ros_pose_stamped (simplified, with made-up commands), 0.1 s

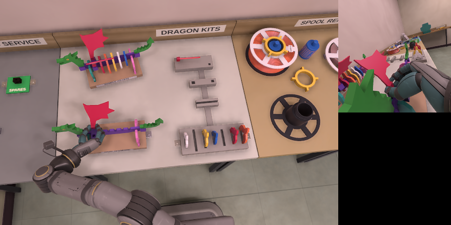R 506 344 115, 89 -6 -45, -5 -100 3, 11, tips 16 27 104, 19 51 105, 4 50 105. Base. Camera 213 139 981, 35 -6 -93, -11 -99 3
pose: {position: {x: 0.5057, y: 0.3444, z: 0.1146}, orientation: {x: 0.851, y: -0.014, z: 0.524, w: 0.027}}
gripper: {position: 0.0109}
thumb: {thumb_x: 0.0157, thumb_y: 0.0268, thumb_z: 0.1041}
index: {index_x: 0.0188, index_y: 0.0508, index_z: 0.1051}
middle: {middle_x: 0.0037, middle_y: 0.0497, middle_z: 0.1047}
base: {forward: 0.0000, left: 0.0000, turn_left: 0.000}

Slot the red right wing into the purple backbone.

pose: {position: {x: 0.5015, y: 0.3439, z: 0.1174}, orientation: {x: 0.852, y: -0.014, z: 0.522, w: 0.027}}
gripper: {position: 0.0131}
thumb: {thumb_x: 0.0157, thumb_y: 0.0267, thumb_z: 0.1038}
index: {index_x: 0.0187, index_y: 0.0522, index_z: 0.1052}
middle: {middle_x: 0.0037, middle_y: 0.0522, middle_z: 0.1047}
base: {forward: -0.0001, left: 0.0001, turn_left: 0.000}
